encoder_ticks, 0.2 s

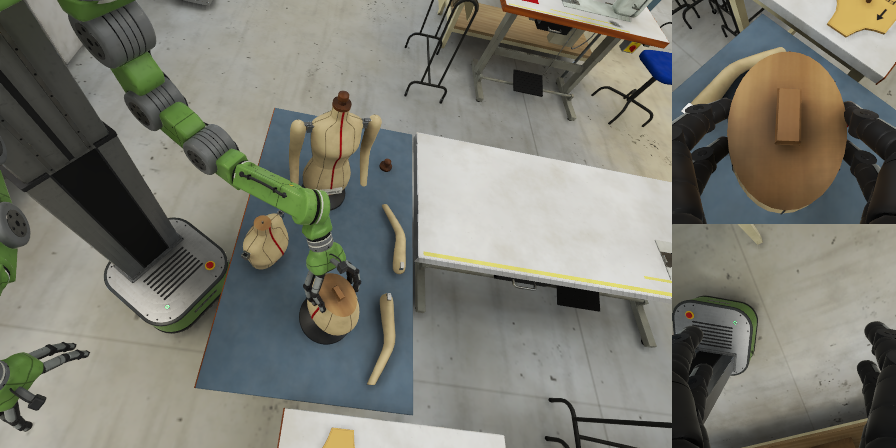R joints 32 -37 86 66 63 -148 108, 385 -373 205, 5 2 -100, 20 -98 -1, 126, tips 18 -74 147, 18 74 147, -18 74 147, -18 -74 147. L joints 1 15 49 41 38 -82 91, 747 152 232, 60 -23 -77, -35 -94 0, 83, tips 18 52 147, 18 -47 147, -18 -54 146, -18 55 146. Torso joints 774. Base. Camera 789 -114 1049, -17 46 -87, 80 58 15
2410,1626,3025,2797,2762,363,3275,126,18,-74,147,18,74,147,-18,74,147,-18,-74,147,2062,2220,2609,2520,2483,1120,3079,83,18,52,147,18,-47,147,-18,-54,146,-18,55,146,774,0,0,2048

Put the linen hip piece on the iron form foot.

2411,1626,3025,2797,2762,363,3275,126,18,-74,147,18,74,147,-18,74,147,-18,-74,147,2064,2219,2594,2517,2480,1142,3065,68,18,27,145,19,-6,139,-17,-9,139,-17,6,138,774,0,0,2048
